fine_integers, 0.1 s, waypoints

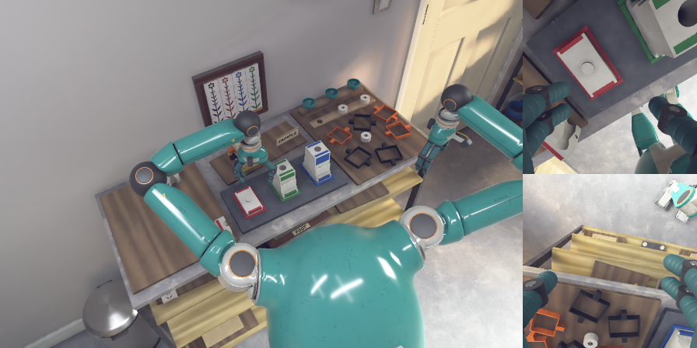R 342 -407 181, 1 0 -100, -53 85 -1, 99, tips 0 -59 145, 12 57 147, -12 57 147. L 418 137 162, 1 0 -100, -35 -94 0, 72, tips 0 45 145, 12 -44 147, -12 -44 147. Base. Camera -364 192 1117, 64 -6 -77, -19 -98 -8
34161,-40710,18146,-8704,30125,-57,9874,0,-5866,14533,1152,5717,14691,-1152,5718,14691,41806,13669,16186,30898,-5518,100,7233,0,4539,14525,1151,-4404,14662,-1152,-4404,14654,0,0,0

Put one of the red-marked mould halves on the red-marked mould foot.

34153,-40709,18163,-8517,30169,12,9844,0,-5891,14528,1152,5708,14678,-1151,5708,14678,40121,15959,15952,30342,-8164,23,7338,0,4519,14523,1152,-4386,14668,-1151,-4387,14659,-3,-26,0
